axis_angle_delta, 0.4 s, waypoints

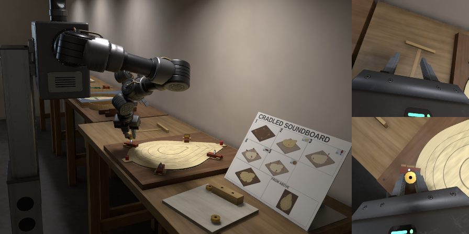R 346 37 89, 29 46 -84, 84 -54 0, 27. L 532 401 154, 60 8 -80, 13 -99 0, 56. Base. Camera -91 -1453 593, 39 88 -26, 92 -40 4

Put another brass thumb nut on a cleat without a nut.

right position: 0.8 1.9 -0.1; gripper: 0.0
left position: 0.0 0.0 0.0
base: 0.0 0.0 0.0
